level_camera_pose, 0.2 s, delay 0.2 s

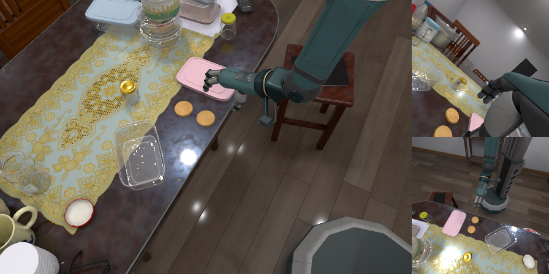R 12 668 515, -33 92 21, -77 -39 51, 71, tips 15 4 125, 21 90 126, 4 90 125. Camera 840, -4 86 51, 100 4 0
R503667379467592521423461551071t500500500i500500500m500500500

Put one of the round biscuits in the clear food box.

R495668389469593521424462552071
